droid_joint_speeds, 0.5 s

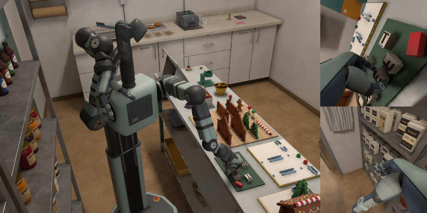R joints 166 -20 -66 67 -75 -47 123, 482 -287 624, 60 29 -74, 26 -95 -16, 81, tips 13 -10 103, 18 89 104, 3 90 105, -11 90 102. L joints 111 -12 3 89 41 -23 59, 497 277 19, -24 10 -97, -38 -93 0, 17, tips 13 -19 104, 13 -60 105, 5 -36 56, -8 -34 51. Torso joints 822. Base. Camera 1103 -620 1048, -68 52 -53, 63 77 -6

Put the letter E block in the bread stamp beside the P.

[0.00, 0.00, 0.00, 0.00, 0.00, 0.00, 0.00, 0.00, 0.000, 0.000, 0.000, 0.000, 0.000, 0.000, 0.000, 0.000, 0.000, 0.000, 0.000, 0.000, 0.48, 0.12, 0.03, 0.46, -0.03, 0.17, 0.01, 0.97, 0.000, 0.000, 0.000, 0.000, 0.000, 0.000, 0.000, -0.002, -0.004, 0.000, -0.002, -0.006, 0.000, 0.000, 0.000, 0.000]
